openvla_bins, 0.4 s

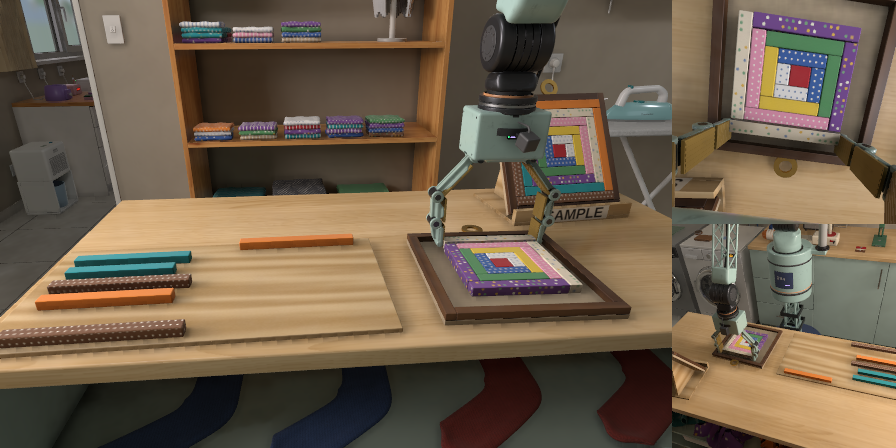R 279 31 812, 0 92 40, -100 2 -4, 168. Base. Camera 371, 0 -92 -40

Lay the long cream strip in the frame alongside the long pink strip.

128 131 129 128 128 128 255 128 128 128
